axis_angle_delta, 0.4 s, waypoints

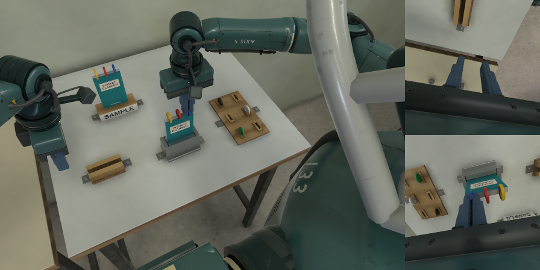R 483 26 961, -1 2 -100, 1 100 2, 4. L 457 327 984, 1 11 -99, -100 1 -1, 30. Base. Camera 53 215 1492, 52 -28 -81, -46 -89 2

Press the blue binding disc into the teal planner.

right position: 0.0 0.0 -0.7; rotation: -0.92 -0.39 -0.07 0.2; gripper: 1.6
left position: 0.0 0.0 0.0
